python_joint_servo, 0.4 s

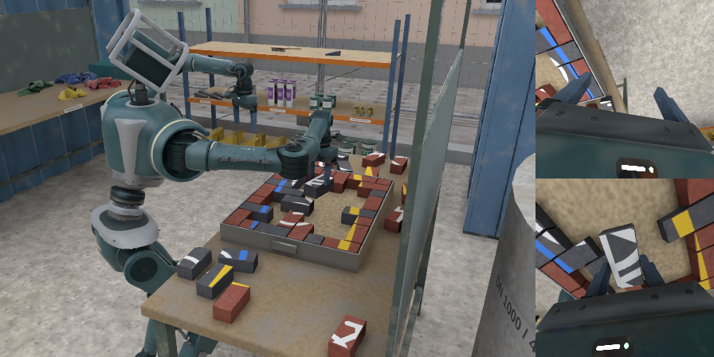R joints 88 49 -82 87 -92 97 24, 514 -287 152, -1 -1 -100, 24 -97 1, 52. L joints 120 28 -109 91 -63 86 -122, 473 111 253, 0 0 -100, 0 100 0, 110. Torso joints 361. Base. Camera -469 -1368 811, 53 74 -41, 81 -58 0
right.servo_j([1.530, 0.861, -1.435, 1.521, -1.607, 1.688, 0.410])
right.gripper.move(0.052)
left.servo_j([2.103, 0.481, -1.910, 1.589, -1.105, 1.498, -2.132])
left.gripper.move(0.110)
torso.move(0.361)
base.move(0.000, 0.000, 0.000)

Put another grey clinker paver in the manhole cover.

right.servo_j([1.513, 0.641, -1.451, 1.363, -1.638, 1.651, 0.186])
right.gripper.move(0.041)
left.servo_j([2.106, 0.482, -1.908, 1.590, -1.103, 1.500, -2.132])
